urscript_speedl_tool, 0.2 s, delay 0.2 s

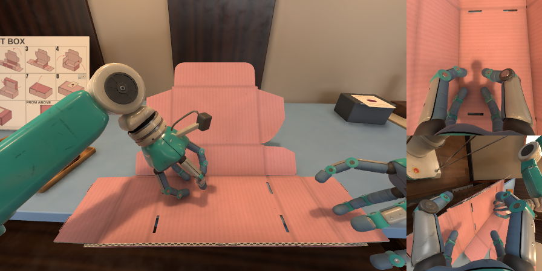R 206 224 152, -82 58 0, -36 -50 79, 99, tips 0 -56 123, 56 0 123, 0 56 123, -56 0 123. L -20 263 256, 51 86 2, 61 -34 -72, 41, tips 0 27 123, 26 0 123, 0 -28 123, -26 0 123. Base. Head 2 31. Camera 1127, 0 52 85, 100 0 0

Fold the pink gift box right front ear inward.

speedl(in_tool([-0.002, 0.161, 0.017, 0.00, 0.00, 0.00]), a=5) # right
rq_move(54) # right
set_thumb([0.000, 0.000, 0.000]) # right
set_index([0.000, 0.000, 0.000]) # right
set_middle([0.000, 0.000, 0.000]) # right
set_ring([0.000, 0.000, 0.000]) # right
speedl(in_tool([0.000, 0.000, 0.000, 0.00, 0.00, 0.00]), a=5) # left
rq_move(124) # left
set_thumb([0.000, 0.000, 0.000]) # left
set_index([0.000, 0.000, 0.000]) # left
set_middle([0.000, 0.000, 0.000]) # left
set_ring([0.000, 0.000, 0.000]) # left
set_base([0.000, 0.000, 0.00])
set_head([0.00, 0.00])
